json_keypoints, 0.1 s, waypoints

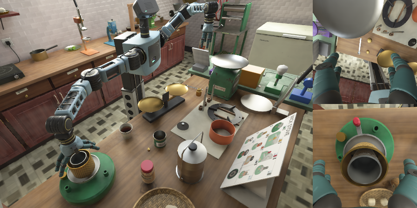R 76 -790 177, 0 0 -100, 33 94 0, 112, tips 19 -89 117, 19 87 118, -19 86 119, -19 -87 118. L 435 183 419, 0 0 -100, 0 -100 0, 112, tips 19 66 131, 19 -66 131, -19 -66 131, -19 66 131. Base. Camera 599 -1045 815, -34 71 -61, 92 39 -5
{"right": {"points": [76.0, -790.2, 296.8, 54.0, -852.1, 176.7, 97.4, -727.7, 176.9], "thumb": [18.6, -88.5, 117.2], "index": [18.6, 86.7, 118.4], "middle": [-18.6, 86.0, 118.7], "ring": [-18.6, -87.0, 118.2]}, "left": {"points": [435.1, 182.4, 538.6, 434.9, 116.7, 418.5, 434.9, 248.4, 418.6], "thumb": [18.6, 66.1, 131.0], "index": [18.6, -66.1, 131.0], "middle": [-18.6, -66.1, 131.0], "ring": [-18.6, 66.1, 131.0]}, "base": [0.0, 0.0, 0.000]}

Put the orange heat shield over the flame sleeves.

{"right": {"points": [86.3, -775.2, 314.0, 64.2, -837.1, 193.9, 107.6, -712.7, 194.1], "thumb": [18.6, -88.4, 116.9], "index": [18.6, 86.0, 118.7], "middle": [-18.6, 86.0, 118.5], "ring": [-18.6, -87.1, 117.9]}, "left": {"points": [435.1, 183.8, 538.4, 435.0, 117.9, 418.4, 435.0, 249.6, 418.4]}, "base": [-0.3, -0.5, 0.000]}
